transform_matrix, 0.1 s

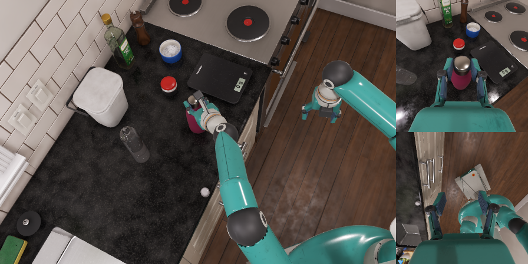R 514 -52 264, 0 0 -100, -49 -87 0, 70. L 734 278 200, 85 18 -49, 21 -98 0, 37. Camera 120 361 1342, 40 -5 -91, -32 -94 -9
right matrix: 0.873 -0.487 -0.004 0.514 -0.487 -0.873 0.000 -0.052 -0.003 0.002 -1.000 0.264; gripper: 0.070
left matrix: 0.481 0.209 0.851 0.734 0.104 -0.978 0.182 0.278 0.870 0.001 -0.492 0.200; gripper: 0.037

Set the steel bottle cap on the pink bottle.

right matrix: 0.873 -0.487 -0.004 0.515 -0.487 -0.873 -0.001 -0.052 -0.003 0.003 -1.000 0.264
left matrix: 0.485 0.208 0.850 0.735 0.105 -0.978 0.180 0.278 0.868 0.002 -0.496 0.197; gripper: 0.064
